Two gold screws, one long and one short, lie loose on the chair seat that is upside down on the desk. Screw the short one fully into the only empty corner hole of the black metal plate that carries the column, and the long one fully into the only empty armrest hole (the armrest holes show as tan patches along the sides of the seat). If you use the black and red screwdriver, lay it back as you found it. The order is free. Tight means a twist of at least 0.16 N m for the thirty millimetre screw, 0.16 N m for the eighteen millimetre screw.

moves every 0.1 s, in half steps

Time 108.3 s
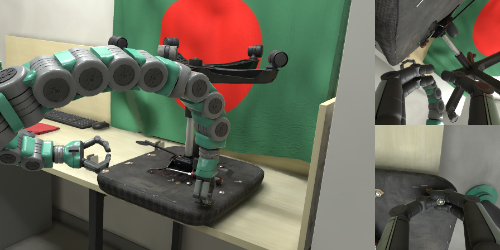C515 R525634527500600500459500409000t500496629i512496628m488500630e479534495 L447613566598499522484430570011t500515630i512487631m488486631e371563515

hold
R500500500500500500500m500495497
Rt500504497i500503500m500499498
Rt500497500i500510502m500505500
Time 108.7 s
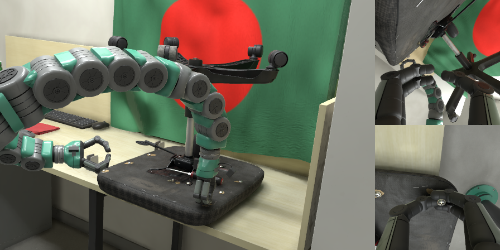C515 R525634527500600500459500409000t500496629i512497628m488502630e479535495 L447613566598499522484430570011t500515630i512487631m488486631e371563515

Rt500493501i500513503m500509501
Rt500492501i500513503m500508501
Ri500510502m500506501
Ri500507501m500503500
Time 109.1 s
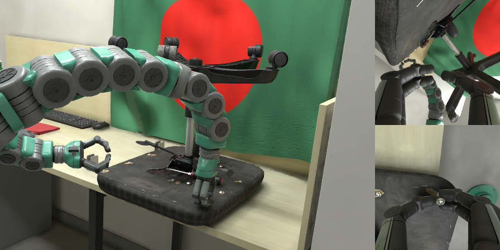C515 R525634527500600500459500409005t500488630i512511631m488510631e479534495 L447613566598499522484430570011t500515630i512487631m488486631e371563515

Ri500505500
Ri500501500
Ri500498500
hold
hold
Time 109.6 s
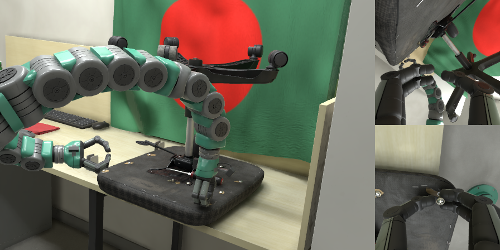C515 R525634527500600500459500409007t500488630i512512631m488511631e479534495 L447613566598499522484430570011t500515630i512487631m488486631e371563515

R500500498500486500500
R501500496500462500500
R501500496500442500500
R501500496500434500500
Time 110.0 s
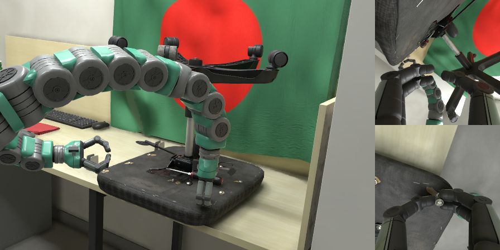C515 R525634527500600500486500401007t500488630i512511631m488511631e479534495 L447613566598499522484430570011t500515630i512487631m488486631e371563515

R501500496500434500500
R501498496500434500500
R503498496500434500500
R502500498500434500500
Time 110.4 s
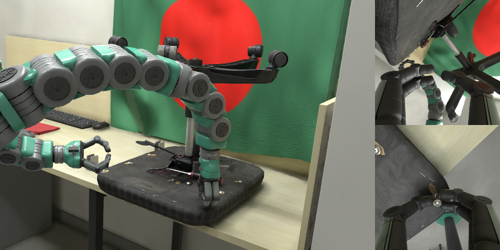C515 R525634526500600500533500405007t500488630i512511631m488511631e479534494 L447613566598499522484430570011t500515630i512487631m488486631e371563515

R502500500500436500500
R500500500500436500500
R500500498500434500500
R500500498500434500500
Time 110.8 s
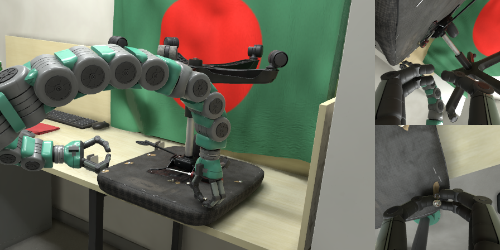C515 R525634525500600499572500430007t500488630i512511631m488511631e480533494 L447613566598499522484430570011t500515630i512487631m488486631e371563515

R500500500500436500500
R500500500500436500500
R498500500500434500500
R500500500500434500500
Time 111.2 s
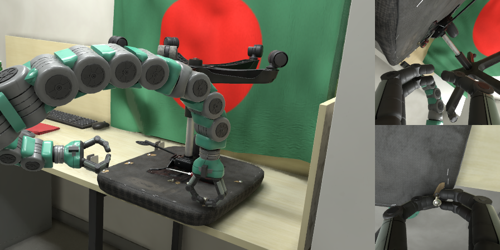C515 R525634525500600499595500470007t500488630i512511631m488511631e480533494 L447613566598499522484430570011t500515630i512487631m488486631e371563515

R500500500500434500500
R500500500502436500500
R500500500502436500500
R500500500500434500500
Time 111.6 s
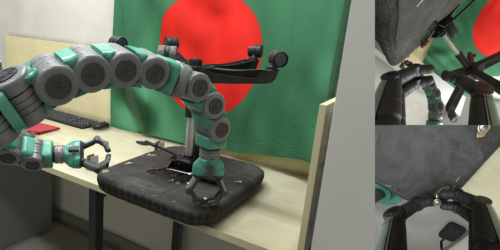C515 R525634525500600500599500515007t500488630i512511631m488511631e480533493 L447613566598499522484430570011t500515630i512487631m488486631e371563515

R498500500500434500500
R498500500500434500500
R500500498500436500500
R500502498500434500500
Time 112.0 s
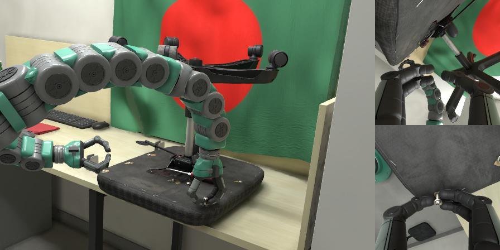C515 R525634525500600500582499558007t500488630i512511631m488511631e480532493 L447613566598499522484430570011t500515630i512487631m488486631e371563515

R500502500500434500500
R498500500500434500500
R498500500500436500500
R500500500500450500500
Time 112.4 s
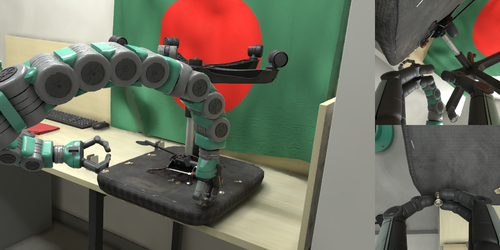C515 R525634525500600501547499588007t500488630i512511631m488511631e480532493 L447613566598499522484430570011t500515630i512487631m488486631e371563515

R500500500498474500500
R500500500
hold
R500500500500500500500
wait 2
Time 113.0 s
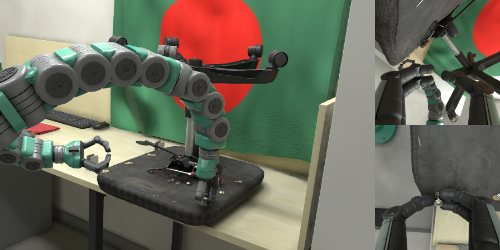C515 R525634525501600500541500591007t500488630i512511631m488511631e479532494 L447613566598499522484430570011t500515630i512487631m488486631e371563515

hold
Rt500505500i500495500m500495500
hold
Rt500505500i500494500m500495500
Rt500500499i500499499m500500499
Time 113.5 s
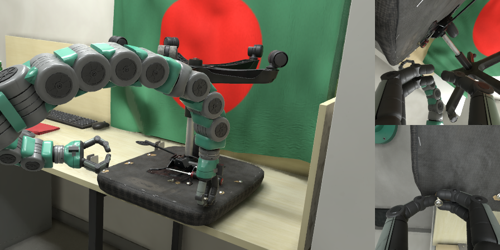C515 R525634525501600500541500591000t500492630i512506631m488506631e480532493 L447613566598499522484430570011t500515630i512487631m488486631e371563515

Rt500502498i500499498m500499499
Rt500504496i500498497m500497498
Rt500506495i500496497m500496497
Rt500506496
Rt500506497i500496499m500497499
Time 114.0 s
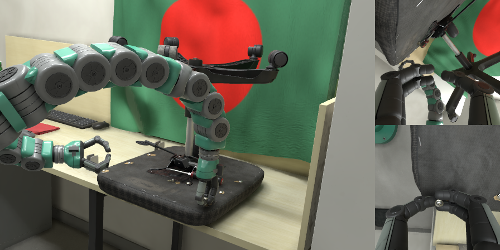C515 R525634525501600500541500591000t500493628i512503628m488503628e480532493 L447613566598499522484430570011t500515630i512487631m488486631e371563515

R500500502t500506497
R500500500
Rt500507496m500497499
Ri500497499
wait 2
R500500500m500497499
hold
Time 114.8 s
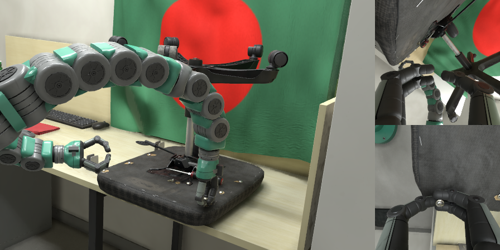C515 R525634525501600500541500591000t500494628i512502628m488502628e479532493 L447613566598499522484430570011t500515630i512487631m488486631e371563515

hold
Ri500497499
Rt500506497i500498499m500498499
Rt500501498i500503500m500503500
Rt500493501i500510502m500510502
Rt500490501i500513502m500513502
Rt500490501
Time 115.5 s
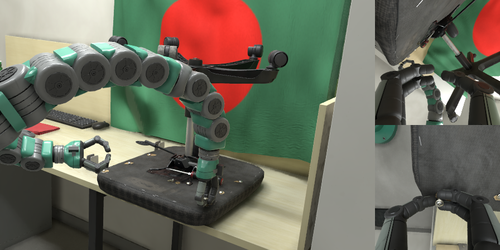C515 R525634525501600500541500591004t500488629i512510630m488510630e479532493 L447613566598499522484430570011t500515630i512487631m488486631e371563515

Rt500495501
Rt500498500
hold
R502496500
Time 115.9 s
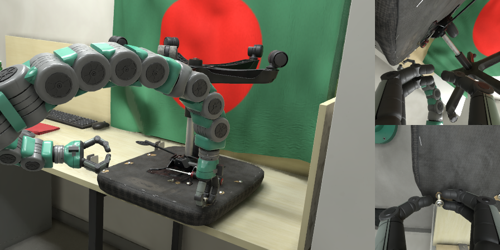C515 R525634525501600500541500591015t500483629i512515631m488515631e479532493 L447613566598499522484430570011t500515630i512487631m488486631e371563515

R508488502
R511484504500484502500
R511490506502446500500
R507496507502412500500
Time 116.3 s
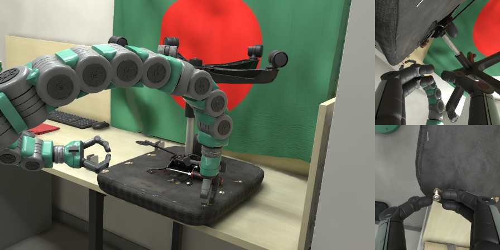C515 R526632526500600501518500598015t500483629i512515631m488515631e480532494 L447613566598499522484430570011t500515630i512487631m488486631e371563515

R501498506500396500500
R499498506500394500500
R497498504500392500500
R497500504500392500500
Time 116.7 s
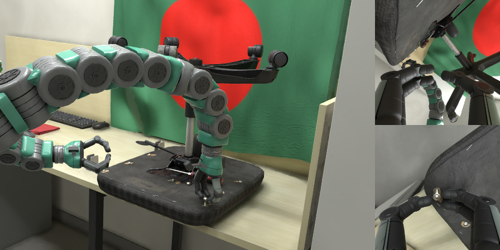C515 R526632527500600500454500589015t500483629i512515631m488515631e480532494 L447613566598499522484430570011t500515630i512487631m488486631e371563515

R495500503500392498500
R495500503500394500500
R495498503500394500500
R495500503500394500500
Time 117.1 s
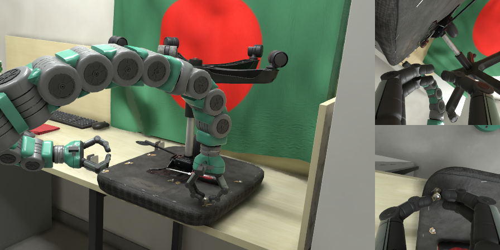C515 R525632527500600500406500533015t500483629i512515631m488515631e480532495 L447613566598499522484430570011t500515630i512487631m488486631e371563515

R494500501500392500500
R496500499500408500500
R498500500500448500500
hold
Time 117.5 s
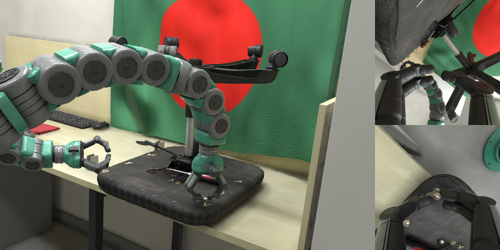C515 R524632527500600500404500473015t500483629i512515631m488515631e479531495 L447613566598499522484430570011t500515630i512487631m488486631e371563515

hold
R500500498t500503500i500498500m500498500
R501500496500510500500t500506500i500495500m500495500
R505500497500550500500i500495500m500495500
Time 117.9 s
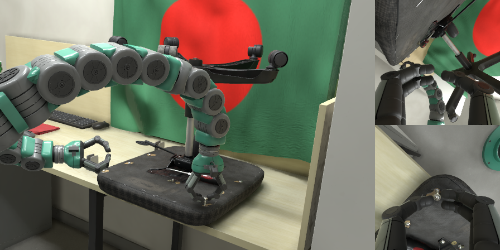C515 R524631527500600500402500479009t500486630i512513631m488513631e479531495 L447613566598499522484430570011t500515630i512487631m488486631e371563515

R506500499500592500500t500499500i500495500m500495500
R506500499500616500500i500499500m500495500
R504500499500620498500m500495500
R504500499500620498500t500501500i500499499m500500499
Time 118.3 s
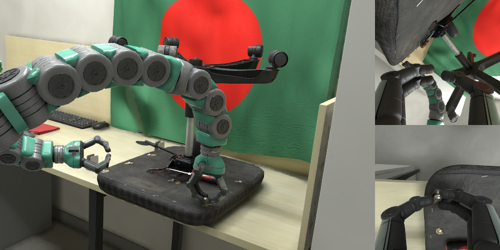C515 R525632527500600500417500555008t500485630i512512631m488507631e480532494 L447613566598499522484430570011t500515630i512487631m488486631e371563515

R504500499500622500500t500506497i500494497m500498497
R507500495502622500500t500510494i500491495m500494496
R505500495500622500500t500512492i500489493m500492495
R503498494500622500500t500510494
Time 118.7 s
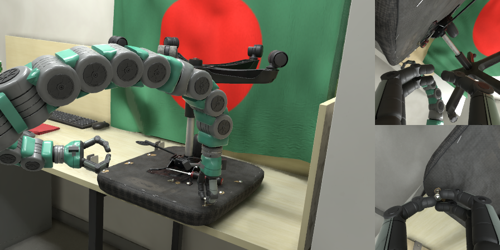C515 R526632526500600500477500597000t500490627i512511631m488503627e480532494 L447613566598499522484430570011t500515630i512487631m488486631e371563515

R501498494500622500500t500508497i500488494m500496499
R499498494502622500500t500508497i500487493
R499498496500620500500t500508496
R499498496500622500500t500510495i500485492m500497499
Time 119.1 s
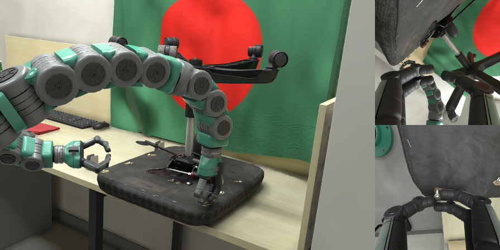C515 R526632525500600500566500575000t500490628i512511631m488500627e480532493 L447613566598499522484430570011t500515630i512487631m488486631e371563515

R497498495500622500500m500496498
R496498497502622500500
R496498499502622500500
R496498501500622500500i500485490m500497498
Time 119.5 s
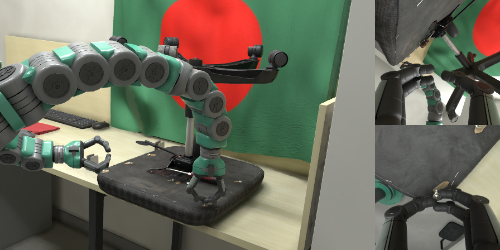C515 R525632524500600500600500509000t500490628i512509633m488499627e480531492 L447613566598499522484430570011t500515630i512487631m488486631e371563515

R495496503500622500500
R495496503500622500500
R497496504500622500500
R499498506500622500500
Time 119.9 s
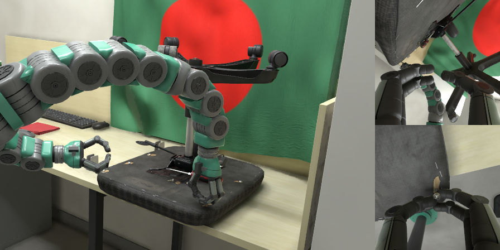C515 R523632524500600500564500423000t500490628i512509633m488499627e479531492 L447613566598499522484430570011t500515630i512487631m488486631e371563515

R501498506500622500500
R501496506500622500500
R503496505500622500500 L500500500
R505498505500622500500t500509495i500485488
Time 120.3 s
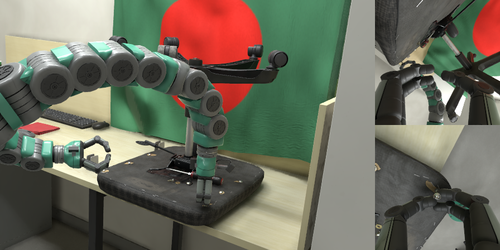C515 R523632526500600500484500401000t500490628i512509633m488499627e478532493 L447613566598499522484430570011t500515630i512487631m488486631e371563515

R506498503500614500500t500507497i500489492m500498499
R506496501500576500500t500502499i500496498m500499500
R505496497500522500500t500499500i500501500m500501500
R502498492500456500500t500499500i500501500
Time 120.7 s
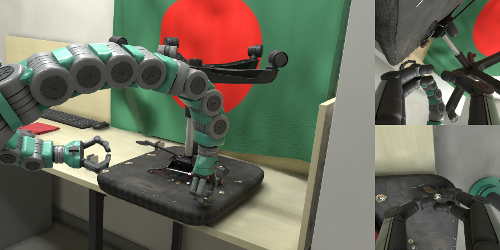C515 R524632527500600500445500416000t500489629i512511634m488499627e478532494 L447613566598499522484430570011t500515630i512487631m488486631e371563515

R500500492500408500500t500499499i500501499m500503500
R500500492500382500500t500499499i500502499m500503500
R502500490500378500500t500496499i500506499m500508501
R502502492500378500500t500494499i500505498m500512502
